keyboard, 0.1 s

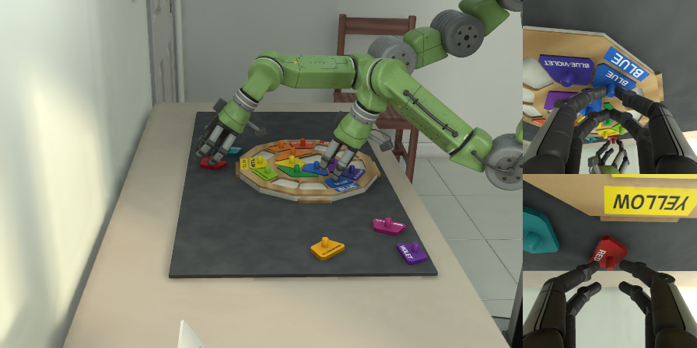R -126 586 1404, -58 81 -5, 9 0 -100, 27, tips 18 -21 146, 18 22 147, -18 21 147, -18 -22 146. L 169 579 1297, -37 91 17, -42 0 -91, 7, tips 18 12 146, 18 -11 146, -18 -4 144, -18 6 144. Base. Camera 632, 1 42 91, 100 -2 0

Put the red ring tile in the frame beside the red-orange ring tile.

R> x1 L> f1 x7
